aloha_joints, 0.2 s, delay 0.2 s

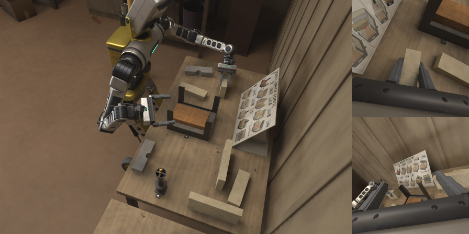R joints -15 25 65 141 -76 75 -9, 317 -330 336, 85 52 -7, 48 -82 -31, 110. L joints 36 43 -33 89 90 -77 121, 486 173 92, 10 -69 -71, -99 -15 0, 32. Torso joints 398. Base. Camera 560 -1025 1193, -19 60 -78, 94 33 3
[0.628, 0.745, -0.572, 1.559, 1.576, -1.338, 2.116, 0.29, -0.256, 0.430, 1.135, 2.455, -1.325, 1.306, -0.149, 1.00, 0.398, 0.000, 0.000, 0.000]

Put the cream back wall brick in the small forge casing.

[0.675, 0.760, -0.559, 1.599, 1.594, -1.383, 2.179, 0.20, -0.256, 0.429, 1.135, 2.455, -1.324, 1.307, -0.150, 1.00, 0.398, 0.000, 0.000, 0.000]
